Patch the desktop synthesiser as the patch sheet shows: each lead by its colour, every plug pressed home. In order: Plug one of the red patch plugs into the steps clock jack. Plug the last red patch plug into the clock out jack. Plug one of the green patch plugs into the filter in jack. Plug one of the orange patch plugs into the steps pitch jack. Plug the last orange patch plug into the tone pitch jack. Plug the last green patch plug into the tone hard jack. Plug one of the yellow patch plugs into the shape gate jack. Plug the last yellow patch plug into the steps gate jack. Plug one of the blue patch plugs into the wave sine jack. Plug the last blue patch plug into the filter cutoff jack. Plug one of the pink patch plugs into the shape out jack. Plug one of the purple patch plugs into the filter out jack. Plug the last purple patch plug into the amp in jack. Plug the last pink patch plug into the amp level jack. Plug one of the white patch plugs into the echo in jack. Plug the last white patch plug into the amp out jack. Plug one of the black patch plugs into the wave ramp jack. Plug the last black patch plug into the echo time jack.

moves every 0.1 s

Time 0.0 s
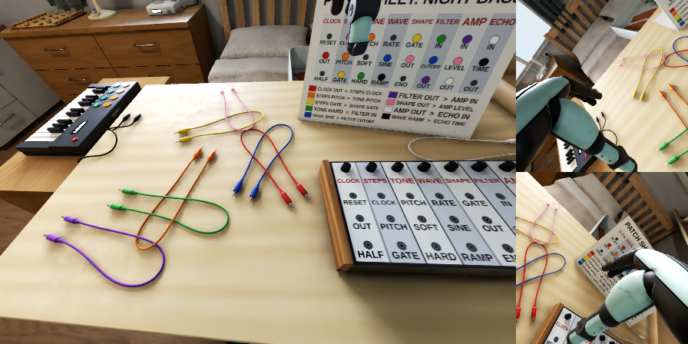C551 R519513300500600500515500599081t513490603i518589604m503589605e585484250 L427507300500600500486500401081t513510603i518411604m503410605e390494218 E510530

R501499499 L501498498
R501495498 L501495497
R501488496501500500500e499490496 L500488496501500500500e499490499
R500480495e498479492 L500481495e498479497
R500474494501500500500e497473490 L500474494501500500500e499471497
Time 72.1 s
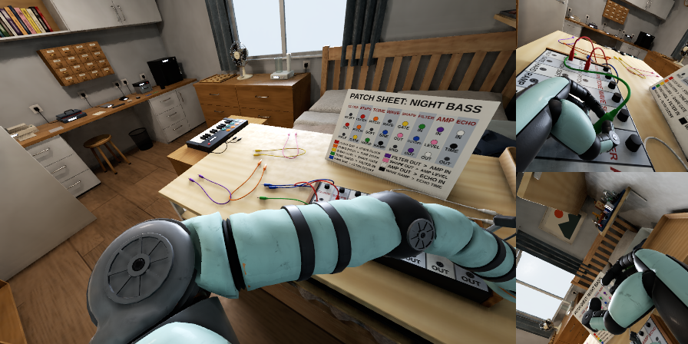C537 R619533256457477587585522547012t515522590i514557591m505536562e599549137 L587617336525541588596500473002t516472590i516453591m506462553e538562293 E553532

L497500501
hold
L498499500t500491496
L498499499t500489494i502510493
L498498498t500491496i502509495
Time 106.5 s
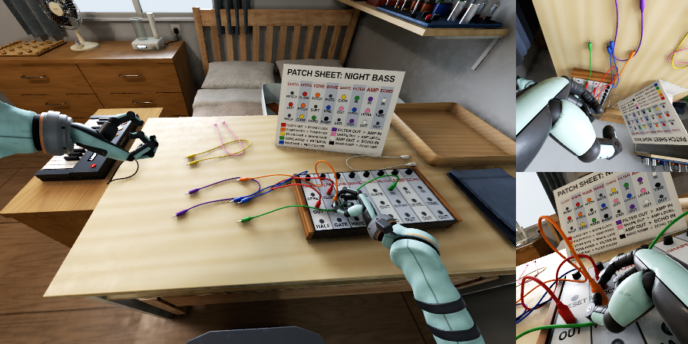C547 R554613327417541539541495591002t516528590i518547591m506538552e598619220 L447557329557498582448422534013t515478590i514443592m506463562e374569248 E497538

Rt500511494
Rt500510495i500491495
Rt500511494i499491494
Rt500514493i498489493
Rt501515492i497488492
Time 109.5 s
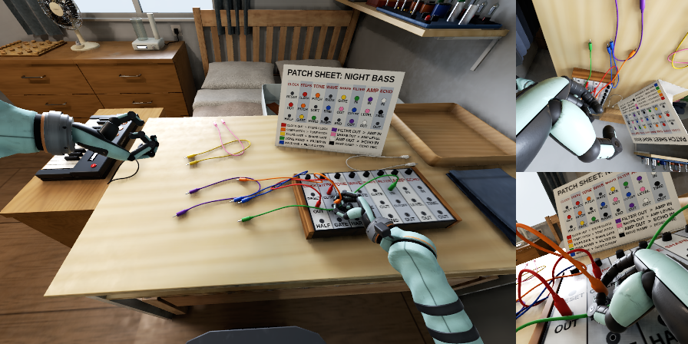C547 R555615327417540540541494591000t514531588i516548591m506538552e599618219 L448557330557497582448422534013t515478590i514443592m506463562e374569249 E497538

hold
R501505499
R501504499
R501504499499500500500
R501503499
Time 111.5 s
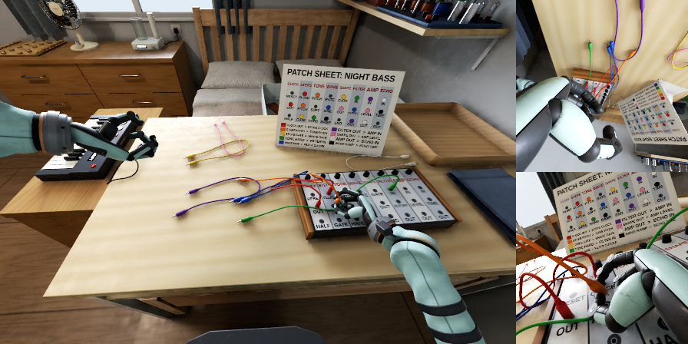C547 R555614326418541539541495591000t513530589i521547593m506538552e599618219 L447557329557498582448422534013t515478590i514443592m506463562e374569248 E497538

R499496497
R498496495
R497497494
R497498493
R498499495
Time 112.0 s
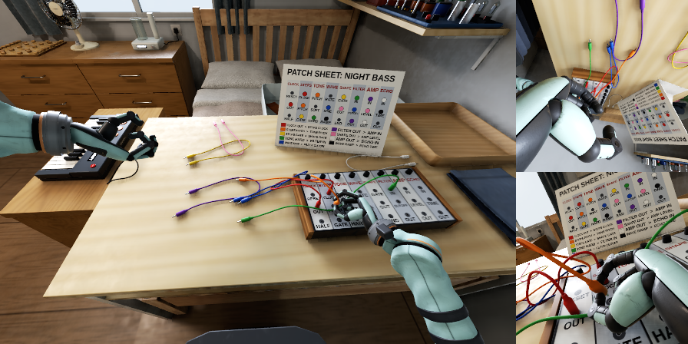C547 R553613324418541539541495591000t513530589i521547593m506538552e598619217 L447557329557498582448422534013t515478590i514443592m506463562e374569248 E497538

hold
hold
hold
R500499499498500498500
R499499499496500495500
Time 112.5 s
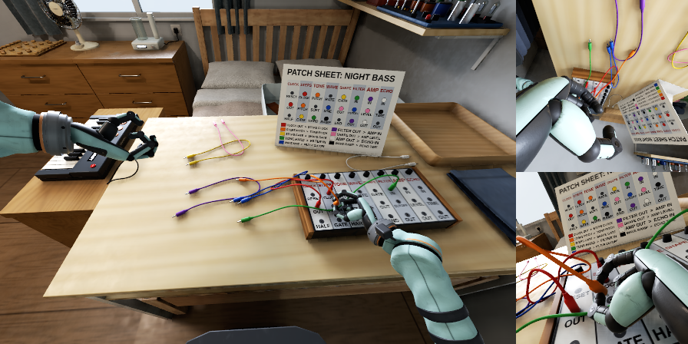C547 R553613324419544538541496591000t513530589i521547593m506538552e598619217 L447557329557498582448422534013t515478590i514443592m506463562e374569248 E497538

R499499500494500492500
R499500500492500491500
R499500499491500490500
R499500499491500489500
R499499499492500491500t502509497
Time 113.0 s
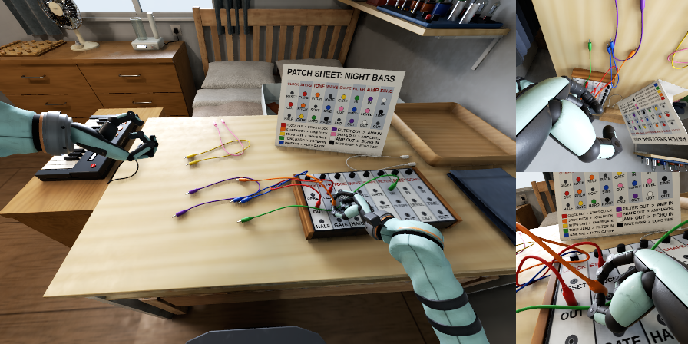C547 R553614323429563530541502591000t513530589i521547592m506538552e600618225 L447557329557498582448422534013t515478590i514443592m506463562e374569248 E497538

R500499500493500493500t503511495i497488492
R500499500495500494500t502508497i496491494
R500499499497500496500
R500499499498499498500i501490494
Ri502489494
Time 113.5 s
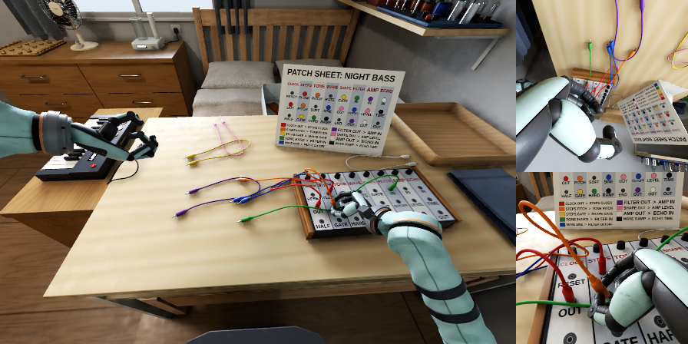C547 R553615323434570525541505591000t514530589i515548593m506538552e602617231 L447557329557498582448422534013t515478590i514443592m506463562e374569248 E497538

hold
hold
hold
R499498504
R498497508
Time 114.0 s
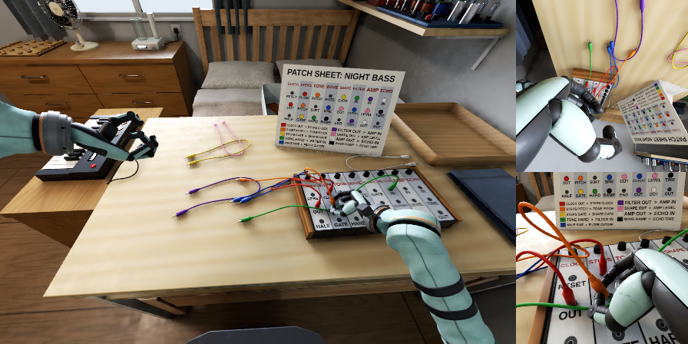C547 R552614325434570525541506591001t514530589i515548593m506538552e602617232 L447557329557498582448422534013t515478590i514443592m506463562e374569248 E497538

R498498506
R500500502t500508497i502489493
R501501501
R501501501
R500501501i498491495
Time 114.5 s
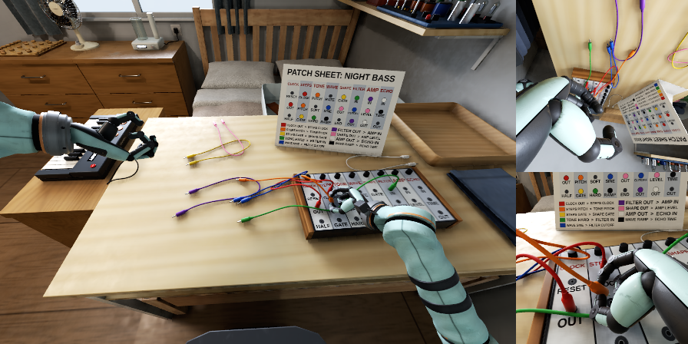C547 R552615327434570525541505591000t511530589i520547592m506538552e601617234 L447557329557498582448422534013t515478590i514443592m506463562e374569248 E497538

R500502500
hold
Rt503509496i502489493
Rt504511494i503487491
Rt504513493i503486490
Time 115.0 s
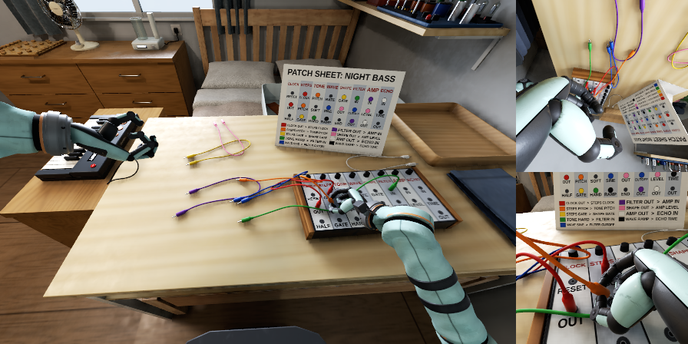C547 R552616327434570525540505591000t510530589i516547592m506538552e601617234 L448557329557498582448422534013t515478590i514443592m506463562e374569248 E497538

R502500498t504515493i502485490
R503500497t505516492i503484489
R504499497t505518490i503482487
R504499498
R504499498t506516491i503485489
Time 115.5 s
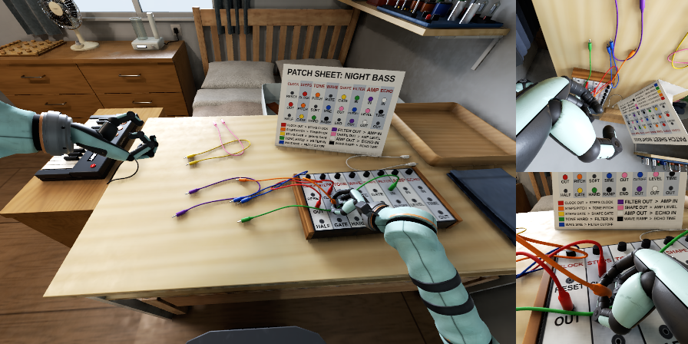C547 R553616326434570525540505591000t508531588i516545591m506538552e602617233 L447557329557498582448422534013t515478590i514443592m506463562e374569248 E497538

R503499497t506512495i502489493
R503498497t506507498i501493496
R503498498
hold
hold
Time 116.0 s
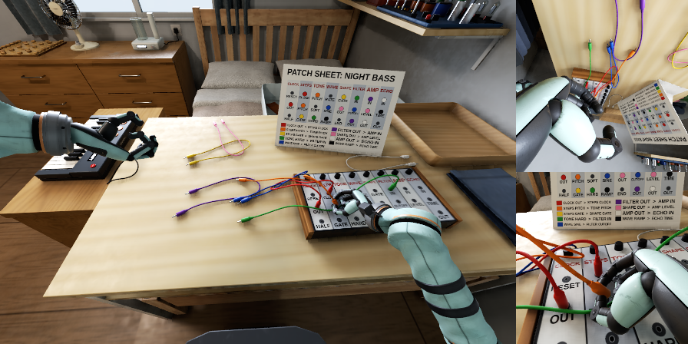C547 R554616326434570525541505591000t511530589i517547592m506538552e603617232 L447557329557498582448422534013t515478590i514443592m506463562e374569248 E497538

hold
hold
R500496499
R500493499e497501502
R500494499502501504500e494503496
